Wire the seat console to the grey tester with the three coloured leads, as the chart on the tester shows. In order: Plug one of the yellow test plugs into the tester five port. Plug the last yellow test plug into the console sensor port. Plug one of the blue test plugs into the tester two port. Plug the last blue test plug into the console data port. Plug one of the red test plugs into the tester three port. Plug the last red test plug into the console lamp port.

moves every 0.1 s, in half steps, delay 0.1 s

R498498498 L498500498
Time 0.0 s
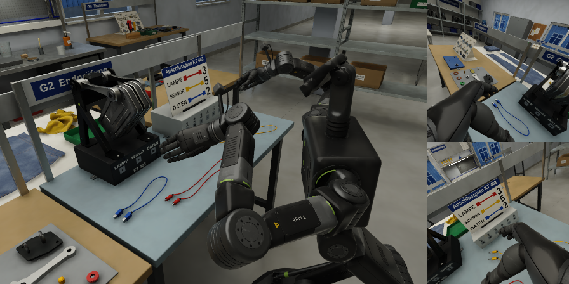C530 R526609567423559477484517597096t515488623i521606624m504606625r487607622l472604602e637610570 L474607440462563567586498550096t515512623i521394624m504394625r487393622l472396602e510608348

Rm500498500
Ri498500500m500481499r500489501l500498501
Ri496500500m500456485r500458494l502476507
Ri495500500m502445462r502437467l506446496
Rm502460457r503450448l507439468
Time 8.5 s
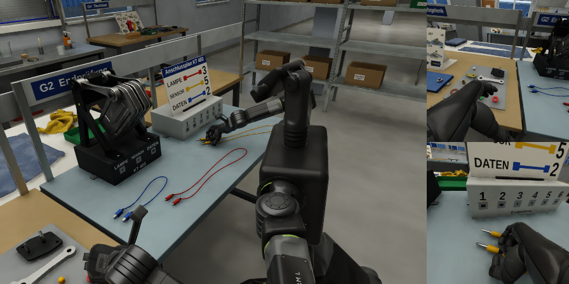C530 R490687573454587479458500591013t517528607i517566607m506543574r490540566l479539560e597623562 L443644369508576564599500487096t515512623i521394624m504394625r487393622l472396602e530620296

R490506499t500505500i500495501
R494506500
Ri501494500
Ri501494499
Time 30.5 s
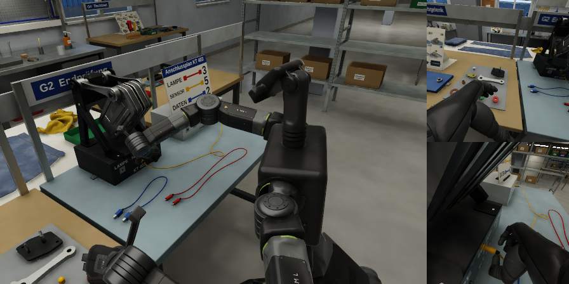C530 R424670510457587522548501588011t518529606i517565608m507544574r490541564l478539559e496610521 L442645369509576564599500487096t515512623i521394624m504394625r487393622l472396602e530620296

R540484449501442512500t500499500i500502499
R534490440499440512500r500499501
R529492432499440514500i500501500r500499501
R523496425497440512500t500499500
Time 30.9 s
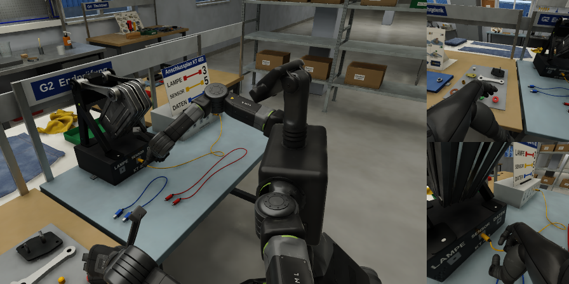C530 R431667498445583503511503599013t517528606i517567607m507544574r490540565l478539559e502606529 L442645369508576564599500487096t515512623i521394624m504394625r487393622l472396602e530620296

R517500419497440510500
R510504414497438508500
R504510410498438506500
R496514410498438502500
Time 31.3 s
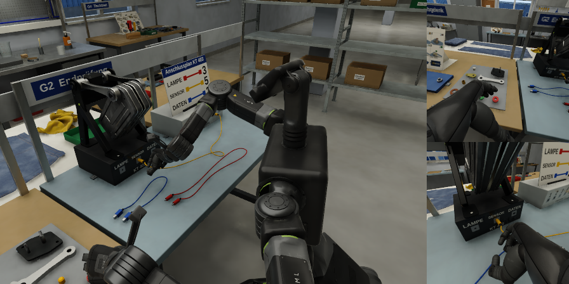C530 R433667481443579480471503596013t517527606i517566608m507544574r490540566l478539559e504605532 L442645369508576564599500487096t515512623i521394624m504394625r487393622l472396602e530620296

R490516409500440500500
R484520413502440500500
R482524415502438500500
R481530427504438500500e489512487
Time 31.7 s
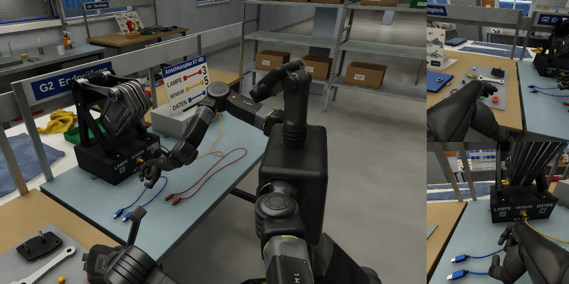C530 R431671463455580459436503576013t517527606i517566608m507544574r490540566l478539559e502608530 L442645369508576564599500487096t515512623i521394624m504394625r487393622l472396602e530620296

R480534437504438502500
R483534455502446502500
R486530471500458502500
R491518487498474502500
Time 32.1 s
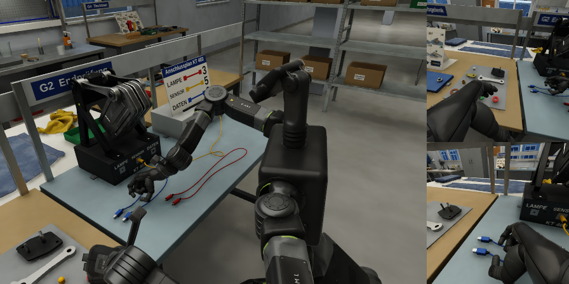C530 R429677451473580447412501547013t517527606i517566608m507544574r490540566l478539559e501611529 L442645369508576564599500487096t515512623i521394624m504394625r487393622l472396602e530620296

R496508498498486502500
R500502502
hold
hold
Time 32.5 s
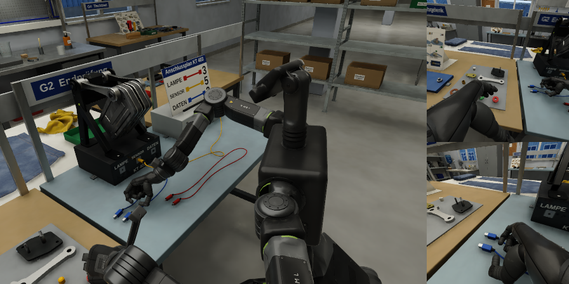C530 R428679449477580444408501538013t517527606i517566608m507544574r490540566l478539559e501612529 L442645369508576564599500487096t515512623i521394624m504394625r487393622l472396602e530620296

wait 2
R496506498506500498500
R490514493512500497500
R487522489517500493500
R485524489518502493500
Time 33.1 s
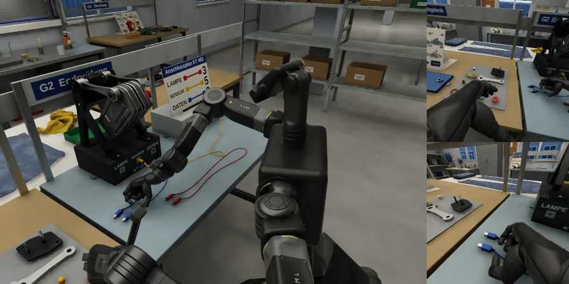C530 R427681449478583448408500538013t517527606i517566608m507544574r490540566l478539559e498611525 L442645369508576564599500487096t515512623i521394624m504394625r487393622l472396602e530620296

R485524489517502493500
R487520489514502495500e481504461
R489514483508500497500e484518471
R490508477504500498500e486522475
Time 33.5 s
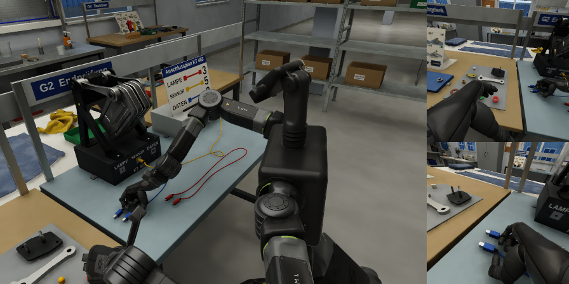C530 R424686447482589457408500540013t517527606i517566608m507544574r490540566l478539559e495612518 L442645369508576564599500487096t515512623i521394624m504394625r487393622l472396602e530620296

R491504481e488518477
R493504485t500503500i500497500
R496502494t500505500i500495500
R500504498i501495500
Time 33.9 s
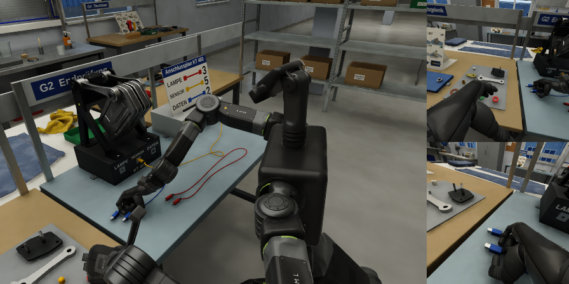C530 R422688443482589458408500539011t517529606i517565608m507544574r490540566l478539559e493614515 L442645369508576564599500487096t515512623i521394624m504394625r487393622l472396602e530620296

Ri501495500
R502500502i501495500
Rt500502500i500495500
Rt500498500i500499499
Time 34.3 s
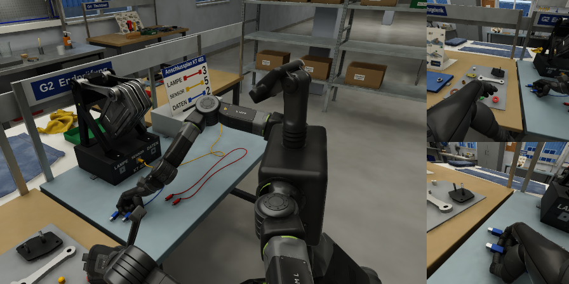C530 R422688443482589458408500539005t517532606i519559608m507544574r490540566l478539559e493615515 L442645369508576564599500487096t515512623i521394624m504394625r487393622l472396602e530620296

Rt500502498i500497497m500500499r500500499
Rt501506497i502493496m500500497r500500497l500500497
Rt501510496i502491496l501500497
Rm500500497r500500497
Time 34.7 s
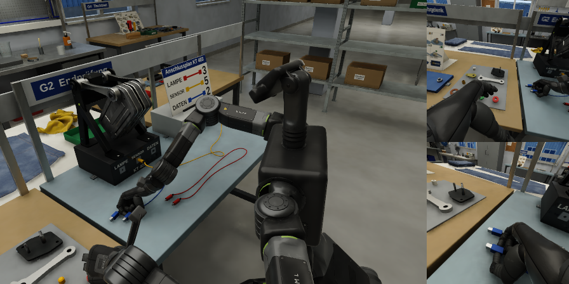C530 R422688443482589458408500539003t518533606i519558608m507544572r490540564l478539557e493615515 L442645369508576564599500487096t515512623i521394624m504394625r487393622l472396602e530620296

Rt501510496i501490495m500500497r500500497l501501498
Rm500500497l500501498
Rm500500497r500500497l500500498
Ri502489494m500500497r500500497l500500498
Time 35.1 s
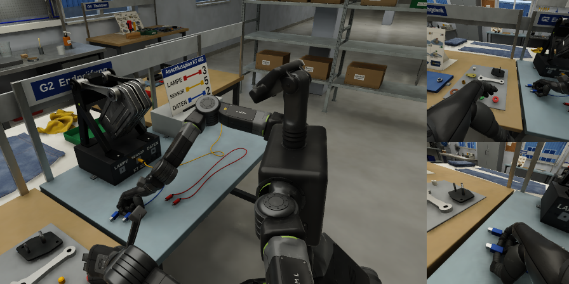C530 R422688443482589458408500539003t518533606i518558608m507544569r491540561l479540555e493615515 L442645369508576564599500487096t515512623i521394624m504394625r487393622l472396602e530620296

hold
R505484508496502500500m500500497r499501498l500501498
R513454521490508497500
R521436540478518495500
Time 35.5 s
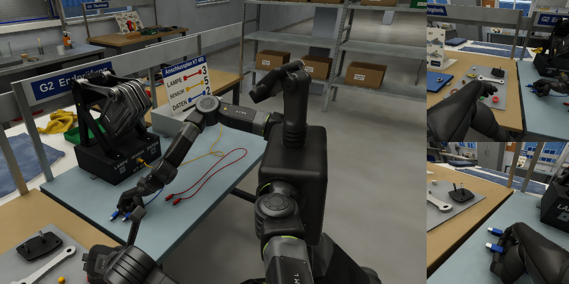C530 R422687444482589457408501540003t518533606i518558608m507544565r490540558l479541552e494613517 L442645369508576564599500487096t515512623i521394624m504394625r487393622l472396602e530620296

R530440554467526490500m500501498r500501499l500501499
R539458569459532487500
R543464579455534489500
R550470592455534489500r500502499
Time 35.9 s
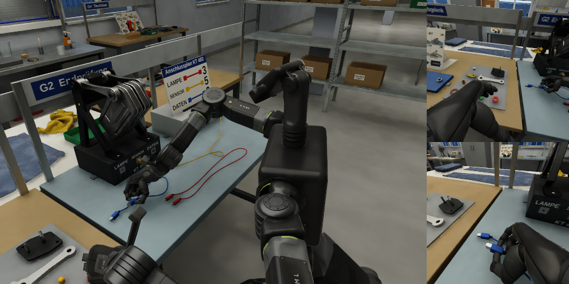C530 R428676454478579442417517554003t518533606i518558608m507545563r490541557l478542551e503612533 L442645369508576564599500487096t515512623i521394624m504394625r487393622l472396602e530620296

R555474602453534491500e591518604
R561478610455534491500e605516601
R564480617457534491500e618518594
R566484621458532491500e627518583
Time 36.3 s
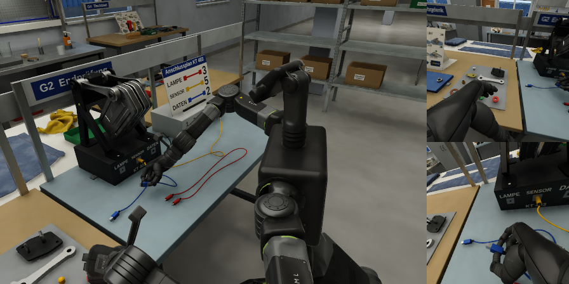C530 R438671472467560427433539563003t518533606i518558608m507545563r490543556l478542551e523616552 L442645369508576564599500487096t515512623i521394624m504394625r487393622l472396602e530620296

R566488623461530489500
R564490623465528490500
R560490620469526490500
R560494622468526492500
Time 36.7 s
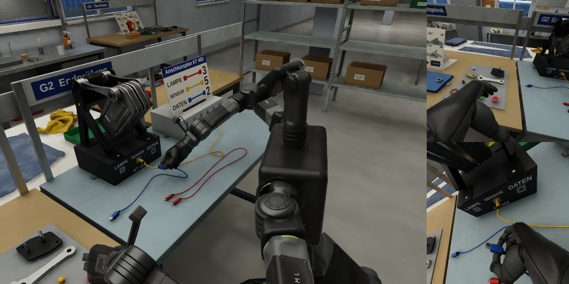C530 R450668495455544422449559563003t518533606i518558608m507545563r490543556l478542551e549619564 L442645369508576564599500487096t515512623i521394624m504394625r487393622l472396602e530620296

R560496622471524490500
R558498622471524490500
R556498624473522488500
R556500624473522488500
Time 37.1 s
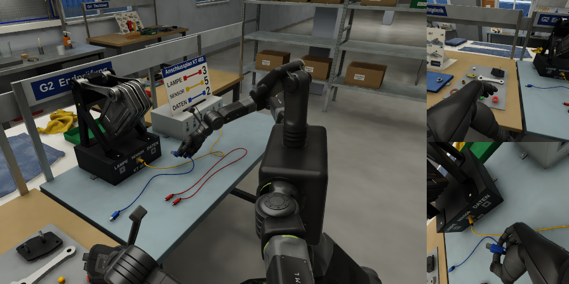C530 R461667518444531423463573557003t518533606i518558608m507545563r490543556l478542551e573622567 L443644369508576564599500487096t515512623i521394624m504394625r487393622l472396602e530620296

R554502622473520488500
R552504622471520488500
R550504624471520488500
R548504623471520488500
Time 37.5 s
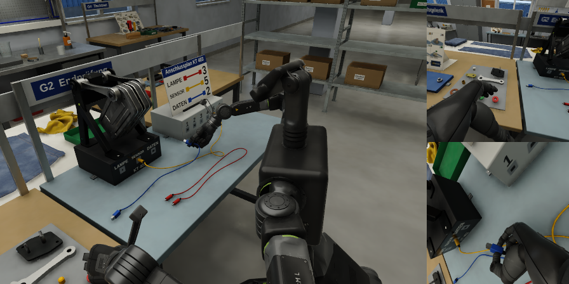C530 R471667542436522427476585546003t518533606i518558608m507545563r490543556l478542551e587624565 L443644369508576564599500487096t515512623i521394624m504394625r487393622l472396602e530620296

R544506623471520488500
R542510625467522486500
R536512625465522486500
R528516622461526483500
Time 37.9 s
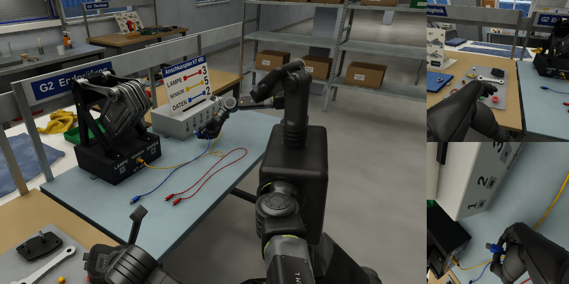C530 R480668566427513433490595530003t518533606i518558608m507545563r490543556l478542551e590625564 L443644369508576564599500487096t515512623i521394624m504394625r487393622l472396602e530620296

R514520613457528483500
R504522594459530485500e449498513
R492518564467526488500t499510495e455496511
R488512533478518493500
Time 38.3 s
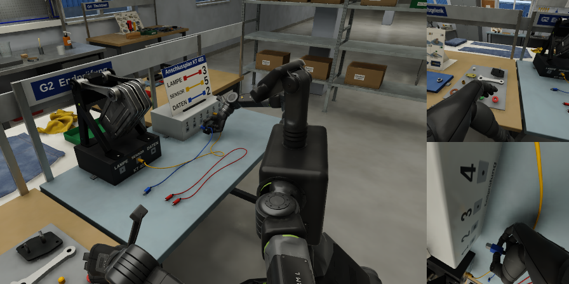C530 R483671587417504445502600504003t518533606i518558608m507545563r490543556l478542551e582624566 L443644369508577564599500487096t515512623i521394624m504394625r487393622l472396602e530620296

R489506513488510495500
R494502504494506498500
hold
R500500500
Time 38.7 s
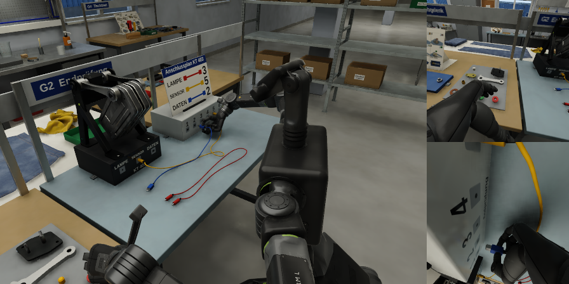C530 R481673590413502450505600496003t516534606i518558609m507545563r490543556l478542551e580624566 L443644369508577564599500487096t515512623i521394624m504394625r487393622l472396602e530620296

hold
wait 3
R498500498
R496500496
hold
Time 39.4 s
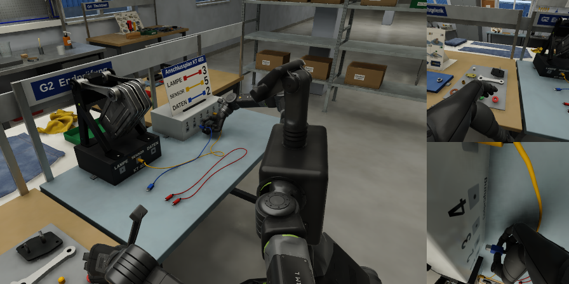C530 R481673590413502450505600496003t516534606i518558609m507545563r490543556l478542551e580624566 L443644369508577564599500487096t515512623i521394624m504394625r487393622l472396602e530620296

Rt502509495
R498498500
hold
hold
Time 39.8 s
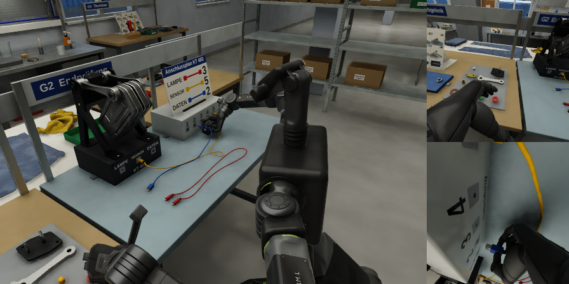C530 R481673590413502450505600496003t517534606i518558609m507545563r490543556l478542551e580624566 L443644369508577564599500487096t515512623i521394624m504394625r487393622l472396602e530620296

R492500503501502492500
R485502509503504484500
R481502513503504484500
R481500513503504488500
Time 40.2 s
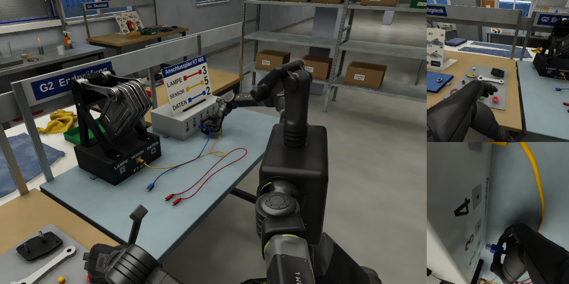C530 R479674592413509452512599497003t517534606i518558609m507545563r490543556l478542551e577624566 L443644369508577564599500487096t515512623i521394624m504394625r487393622l472396602e530620296

R485500509500502494500
R487498507
R490500505
R487498507
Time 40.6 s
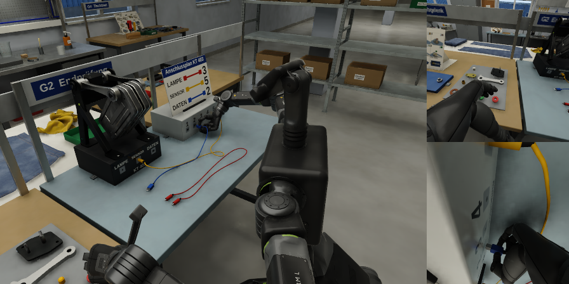C530 R476674593413511453515599497003t517534606i518558609m507545563r490543556l478542551e573624567 L443644369508577564599500487096t515512623i521394624m504394625r487393622l472396602e530620296

R487500507
R487500507
R489500507
hold
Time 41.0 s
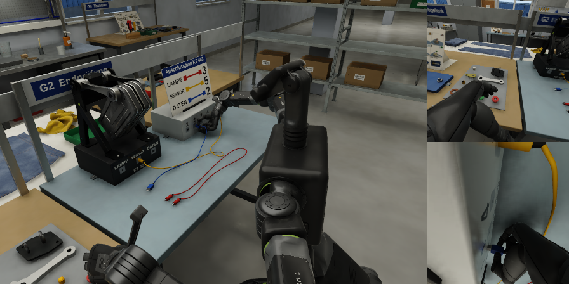C530 R475674594413511453515599497003t516534606i518558609m507545563r490543556l478542551e570624567 L443644369508576564599500487096t515512623i521394624m504394625r487393622l472396602e530620296

hold
hold
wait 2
Rt502508497i502490494
R498498500t501503499i501495498
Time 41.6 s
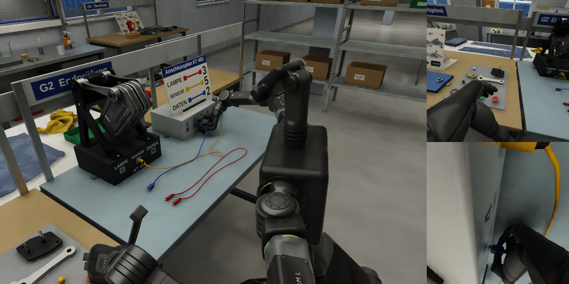C530 R474674595413511453515599497003t516534606i518558609m507545563r490543556l478542551e570624567 L443644369508576564599500487096t515512623i521394624m504394625r487393622l472396602e530620296

Rt500499500i500500501
R498496500i500501500
R502496496502500498500t500498500i500502500
R507496492504500496500t500497500i500502499
R511498489506500496500t500497500i500502499
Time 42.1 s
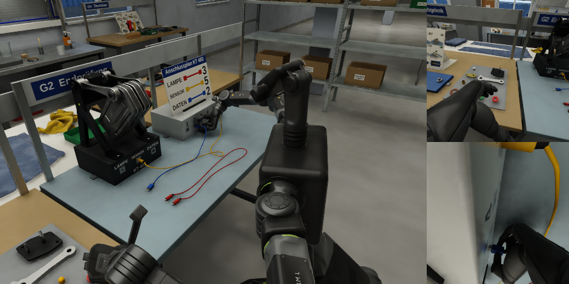C530 R475674594413512453515599497006t516532606i518560609m507545563r490543556l478542551e571623567 L443644369508577564599500487096t515512623i521394624m504394625r487393622l472396602e530620296

R515500487506500496500t500499500
R517500487504500496500i499503500m500499502r500499502l500499501
R515500487504500496500t501502501i500496500m500498512r500497510l501497509
R509500493t502505500i501494499
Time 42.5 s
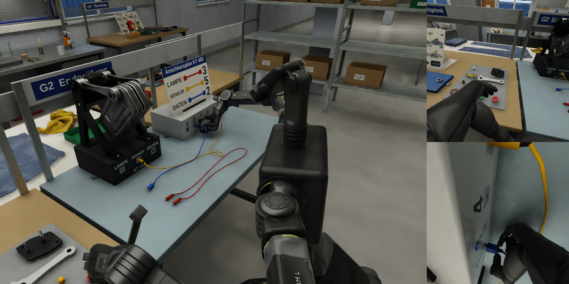C530 R477674592413516454518598501008t516531606i518563608m507544564r490542557l478541552e576623566 L443644369508576564599500487096t515512623i521394624m504394625r487393622l472396602e530620296

R502502496i501494499
Rt501504500i501494500
Ri500495500
Rt500502500i500495500
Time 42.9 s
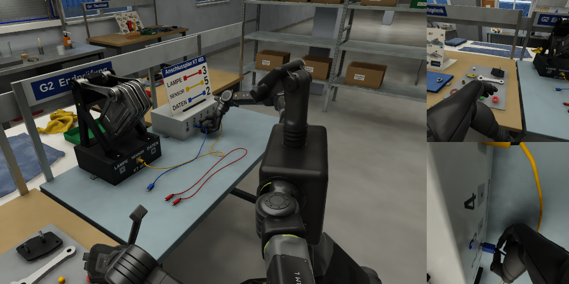C530 R478674591413517454518598502000t517535606i519555608m507543575r490540566l479539560e577623566 L443644369508577564599500487096t515512623i521394624m504394625r487393622l472396602e530620296

R496498502t501502498i501495497m499500499l500500499
R494498504t502513492i503486491m500500497r500501498l500500498
R490496505t502515491i503485489r500500497l501500497
R485496507t503516491i504484489m500500497r500500497
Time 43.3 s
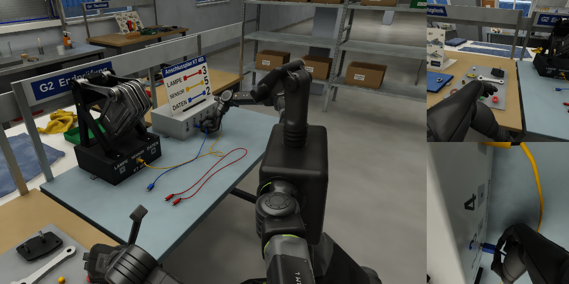C530 R478674592413517454518598502000t517536606i519553608m506543573r490540565l479539559e576623566 L443644369508576564599500487096t515512623i521394624m504394625r487393622l472396602e530620296

R481496509t503518489i504482487m500500497r500500497l501501497
R479496513t504520487i505480485m500500497r500500497
R479496515t504522485i505479483m500500497r500500497l500500498
R477496514t504523484i505478482m500500497r500500497l500500498
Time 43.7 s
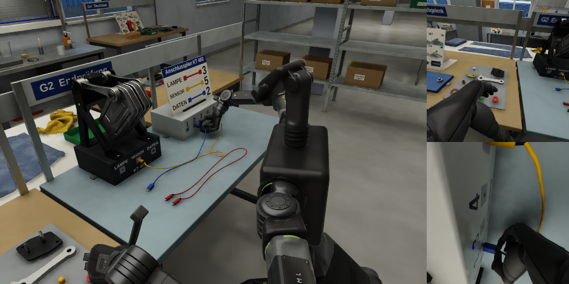C530 R477674592413517453519598502000t517537605i519553607m507543569r490540561l479540555e574623567 L443644369508576564599500487096t515512623i521394624m504394625r487393622l472396602e530620296

R477496512m500500497l500500498
R477494512t505523484m500500497r500501497l500501498
R479494513
R487496507m500501498l500501498
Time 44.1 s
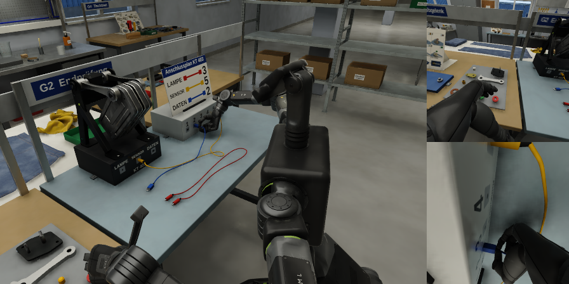C530 R477674592413518453519598501000t516538605i519553607m507543565r490541558l479540553e572623567 L443644369508576564599500487096t515512623i521394624m504394625r487393622l472396602e530620296

R496498502
R500498500i505477483m500501498r499501499l500501499
R500498498
hold
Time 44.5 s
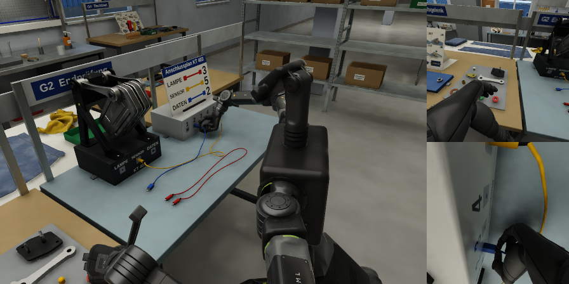C530 R477675592413517454519598501000t516538605i519552607m507544563r490542556l478541551e575623567 L442645369508577564599500487096t515512623i521394624m504394625r487393622l472396602e530620297

Rr500502499
hold
hold
R496498500t504521486i504479485m500500501r500500501
R494498502t503511494i502491493m500499505l501498502
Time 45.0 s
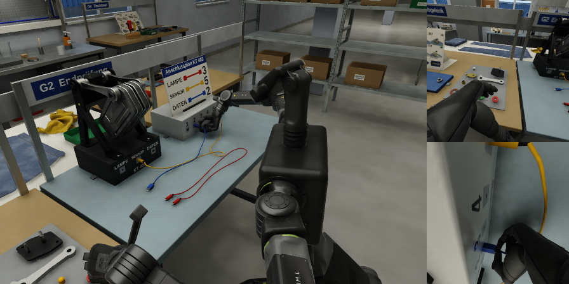C530 R477675592413517454518598502000t516537605i519552607m507545563r490543556l478542551e575623567 L443644369508577564599500487096t515512623i521394624m504394625r487393622l472396602e530620296

Rt501498501i499505499m500499506r500498505l501498505
Rt501494501i498510500m500499507r500497508l501498508
Rt501493502i498510501m500500504r500498507l500499506
Rt501493502i499507501r500499505
